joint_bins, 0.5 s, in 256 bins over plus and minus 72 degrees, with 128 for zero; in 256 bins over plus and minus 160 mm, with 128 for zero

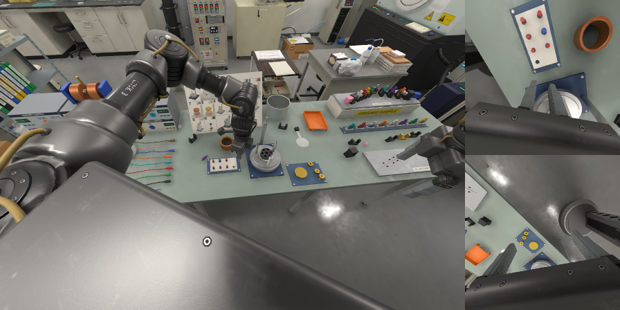R joints 130 39 -128 115 -68 23 -110, 480 -311 1181, 0 0 -100, -100 0 0, 110. L joints 93 20 -117 101 -64 -2 79, 500 163 964, 0 0 -100, 100 0 0, 24. Torso joints 861. Base. Camera 116 29 1545, 51 23 -82, 41 -91 0

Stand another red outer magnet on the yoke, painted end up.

127 128 128 128 129 127 128 255 117 139 122 133 136 114 120 55 131 128 128 128
